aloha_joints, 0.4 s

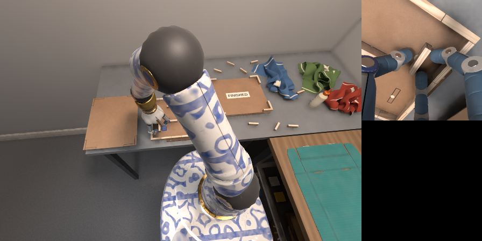R joints -44 31 -9 119 1 34 -54, 375 212 17, -1 -10 -100, -1 100 -10, 29, tips 0 -22 147, 18 10 146, -21 12 146. Torso joints 515. Base. Head -6 60. Camera 6 144 702, 49 -5 -87, -10 -100 0
[-0.774, 0.533, -0.156, 2.082, 0.009, 0.599, -0.948, 0.20, 0.000, -0.022, 0.147, 0.018, 0.010, 0.146, -0.021, 0.012, 0.146, 0.515, 0.000, 0.000, 0.000, -0.099, 1.052]

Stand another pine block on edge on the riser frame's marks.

[-0.770, 0.462, -0.166, 2.082, 0.000, 0.671, -0.936, 0.23, 0.000, -0.022, 0.146, 0.021, 0.011, 0.148, -0.023, 0.012, 0.148, 0.515, 0.000, 0.000, 0.000, -0.100, 1.051]
